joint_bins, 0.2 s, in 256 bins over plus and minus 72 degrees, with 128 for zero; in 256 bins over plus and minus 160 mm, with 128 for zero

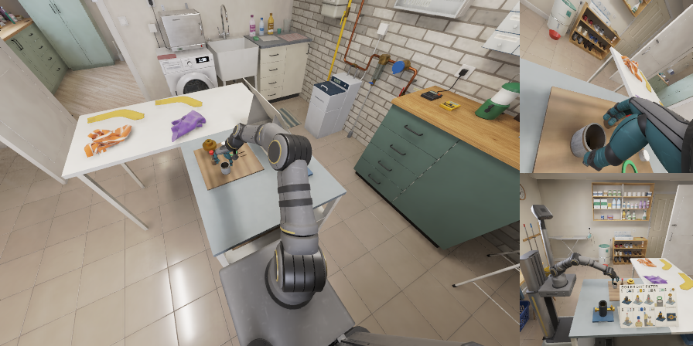R joints 26 50 28 76 16 38 -69, 611 22 75, 0 0 -100, 68 74 0, 57, tips 13 4 105, 17 74 106, 3 74 105. Torso joints 577. Base. Head -26 50. Camera 9 125 695, 58 -28 -77, -44 -90 0

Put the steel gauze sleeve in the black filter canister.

128 130 128 128 128 126 127 154 128 130 128 128 125 128 128 127 128 128 128 128 128 128 128
